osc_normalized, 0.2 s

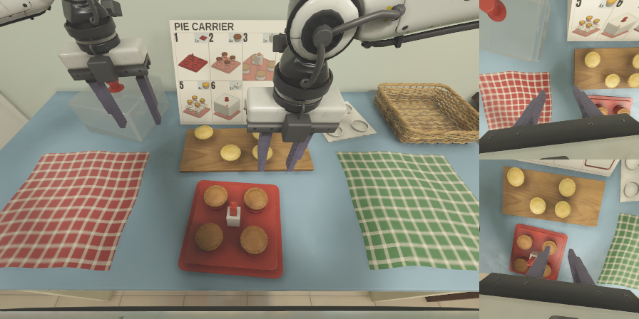R 389 -73 970, 7 2 -100, 1 -100 -2, 47. L 512 234 979, 1 -1 -100, 14 -99 1, 70. Base. Head 0 52. Camera 145 0 1297, 62 0 -79, 0 -100 0

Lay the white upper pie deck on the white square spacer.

[0.167, -0.222, -0.002, -0.006, -0.045, 0.049, 0.27, 0.000, 0.000, 0.000, 0.000, 0.000, 0.000, -0.09, 0.000, 0.000, 0.000, 0.000, 0.000]
